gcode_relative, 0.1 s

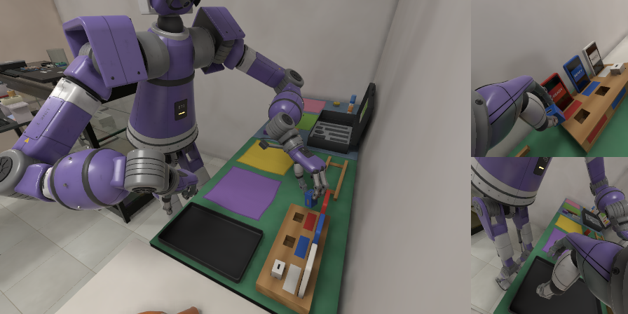R 260 -192 917, -17 -4 -99, -25 97 1, 64, tips 15 8 124, 24 86 126, 6 87 125, -10 41 66. L 509 96 897, 32 -12 -94, -93 14 -33, 18, tips 15 -30 124, 23 -63 125, 7 -64 125, -10 -41 60. Base. Camera 678 -409 1351, -57 61 -55, 74 67 -2

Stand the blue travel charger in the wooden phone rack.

T1 G91 G1 X0.0 Y0.0 Z0.0 A0.0 B0.0 C0.0 S64.0
T2 G91 G1 X0.2 Y-22.0 Z2.2 A-1.2 B-0.2 C3.2 S3.5
